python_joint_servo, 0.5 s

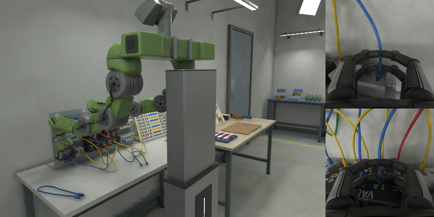R joints -21 40 26 31 32 -121 -29, 633 -32 130, 4 -16 -99, 0 99 -16, 0, tips 19 -7 131, 18 6 131, -18 12 131, -18 -12 130. L joints 5 28 31 32 48 -111 -58, 632 193 69, 3 -20 -98, 1 98 -20, 0, tips 18 8 132, 18 -6 131, -18 -10 131, -18 12 131. Torso joints 804. Base. Camera -623 779 578, 64 -75 -16, -76 -65 -2
right.servo_j([-0.360, 0.696, 0.457, 0.538, 0.560, -2.117, -0.508])
right.gripper.move(0.000)
right.move_thumb(0.019, -0.007, 0.131)
right.move_index(0.018, 0.006, 0.131)
right.move_middle(-0.018, 0.012, 0.131)
right.move_ring(-0.018, -0.012, 0.130)
left.servo_j([0.084, 0.496, 0.545, 0.567, 0.841, -1.946, -1.018])
left.gripper.move(0.000)
left.move_thumb(0.018, 0.008, 0.132)
left.move_index(0.018, -0.006, 0.131)
left.move_middle(-0.018, -0.010, 0.131)
left.move_ring(-0.018, 0.012, 0.131)
torso.move(0.804)
base.move(0.000, 0.000, 0.000)

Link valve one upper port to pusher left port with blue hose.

right.servo_j([-0.363, 0.646, 0.499, 0.569, 0.567, -2.129, -0.496])
right.gripper.move(0.001)
right.move_thumb(0.019, 0.015, 0.112)
right.move_index(0.018, -0.024, 0.103)
right.move_middle(-0.018, -0.017, 0.105)
right.move_ring(-0.018, 0.016, 0.107)
left.servo_j([0.084, 0.462, 0.570, 0.592, 0.842, -1.942, -1.018])
left.move_thumb(0.018, -0.014, 0.112)
left.move_index(0.018, 0.026, 0.102)
left.move_middle(-0.018, 0.020, 0.105)
left.move_ring(-0.018, -0.019, 0.105)
base.move(0.001, 0.000, -0.001)
